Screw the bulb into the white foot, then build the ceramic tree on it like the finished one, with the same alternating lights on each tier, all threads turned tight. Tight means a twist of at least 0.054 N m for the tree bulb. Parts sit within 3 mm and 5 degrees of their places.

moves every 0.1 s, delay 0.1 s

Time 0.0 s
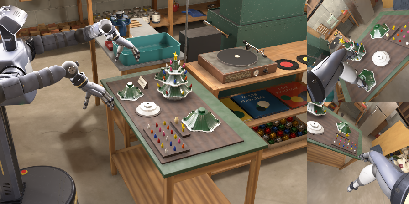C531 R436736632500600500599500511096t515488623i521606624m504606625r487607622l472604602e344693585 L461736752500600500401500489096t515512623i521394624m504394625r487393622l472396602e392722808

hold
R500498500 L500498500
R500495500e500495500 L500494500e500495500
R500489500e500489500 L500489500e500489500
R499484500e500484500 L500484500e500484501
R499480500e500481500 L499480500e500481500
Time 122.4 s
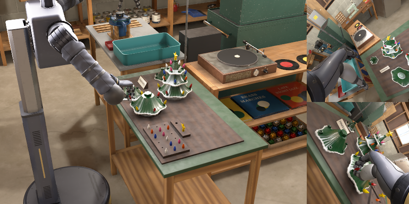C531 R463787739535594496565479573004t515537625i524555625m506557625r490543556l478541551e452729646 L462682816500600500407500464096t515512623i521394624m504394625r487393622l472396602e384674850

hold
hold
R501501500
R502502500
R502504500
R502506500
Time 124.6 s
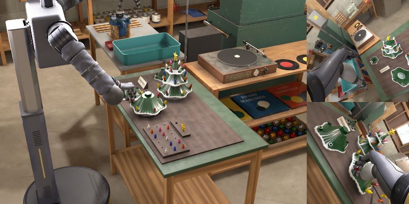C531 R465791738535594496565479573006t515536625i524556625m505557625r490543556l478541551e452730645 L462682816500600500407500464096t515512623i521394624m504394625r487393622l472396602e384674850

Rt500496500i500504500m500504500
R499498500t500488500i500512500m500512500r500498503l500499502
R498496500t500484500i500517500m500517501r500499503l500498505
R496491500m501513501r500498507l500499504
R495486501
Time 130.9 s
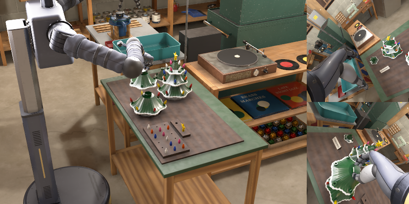C531 R485749744499600499556501583025t515527624i524567625m507567626r490542556l478542551e474694643 L462682816500600500407500464096t515512623i521394624m504394625r487393622l472396602e384674850

R509511483500504500500
R505510492
R502509498
R500507500
hold
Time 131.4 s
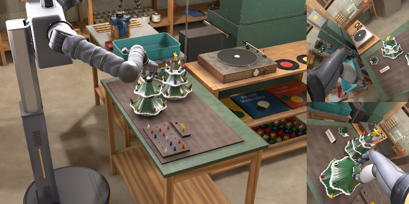C531 R490756735499600500561500579025t515527624i524567625m507567626r490542556l478542551e471696636 L462682816500600500407500464096t515512623i521394624m504394625r487393622l472396602e384674850

hold
hold
hold
hold
R499497501
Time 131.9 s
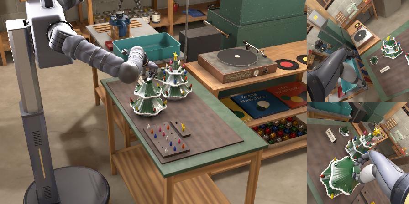C531 R490757735499600500561501579025t515527624i524567625m507567626r490542556l478542551e470696636 L462682816500600500407500464096t515512623i521394624m504394625r487393622l472396602e384674850

hold
hold
hold
R499500499500499499500
R498503499
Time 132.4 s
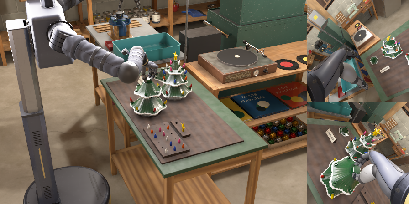C531 R490756735499600500561501579025t515527624i524567625m507567626r490542556l478542551e471696636 L462682816500600500407500464096t515512623i521394624m504394625r487393622l472396602e384674850

R498504500
R499503500
R500503500
R500504500
hold
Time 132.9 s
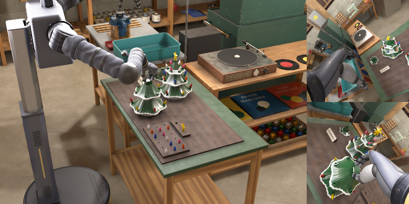C531 R490759735500600500561500580025t515527624i524567625m507567626r490542556l478542551e470697636 L462682816500600500407500464096t515512623i521394624m504394625r487393622l472396602e384674850

hold
hold
R499501499
R499505499
R500505500
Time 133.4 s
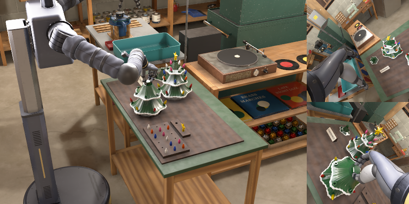C531 R490760735500600500561500580025t515527624i524567625m507567626r490542556l478542551e470698636 L462682816500600500407500464096t515512623i521394624m504394625r487393622l472396602e384674850

R500503500
R499502500
R499501500
hold
hold
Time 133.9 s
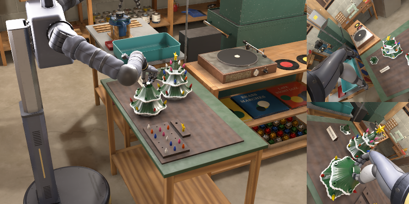C531 R490763735500600500561500580025t515527624i524567625m507567626r490542556l478542551e469699636 L462682816500600500407500464096t515512623i521394624m504394625r487393622l472396602e384674850

Rt501523493i499489497m499488495r500501500
hold
R499501500t500517495i499492498m499491496
Rt500506499i499497499m500497499r500499500
Rt500499500i500501500m501501500
R500500499t501498500i500502500m501502500
Rt501497500i500503500m500503500
Rt500496500i500504500m500504500
Rt500493500i500507500m500507500r500499504l501498503
Ri500505500r500499503l501497504
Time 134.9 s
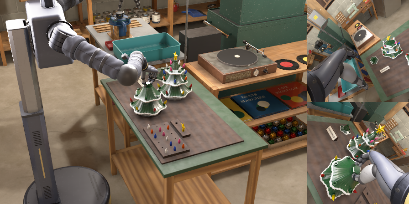C531 R490763735500600500561500580032t515524625i524571625m506570626r490542556l478542551e469700636 L462682816500600500407500464096t515512623i521394624m504394625r487393622l472396602e384674850

Rr500499507l500499503
Rl500499502
Rl500500502
Rr500500502
Rr500500502l500500502
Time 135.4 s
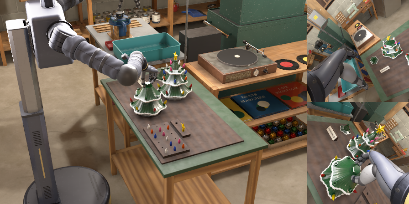C531 R490763735500600500561500580043t515518625i524576625m507576626r490541564l478540556e469700636 L462682816500600500407500464096t515512623i521394624m504394625r487393622l472396602e384674850

Rr500500502
R500499500l500500502
R500498500
R500496500
R499493500l501500501
R499490500
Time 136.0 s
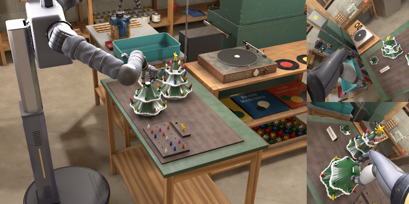C531 R490762735500600500561500579043t515518625i524576625m507576626r490541566l478540558e470699636 L462682816500600500407500464096t515512623i521394624m504394625r487393622l472396602e384674850

R500488500
R500487500l500499501
R500489500
R500493500
R500496500
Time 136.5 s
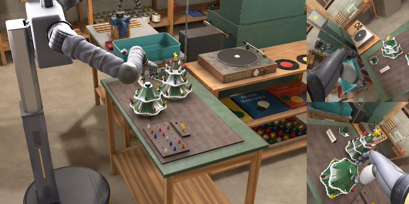C531 R489756735500600500561500579043t515518625i524576625m507576626r490541566l478539560e470697636 L462682816500600500407500464096t515512623i521394624m504394625r487393622l472396602e384674850

hold
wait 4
R500501500
Re501497500
hold
hold
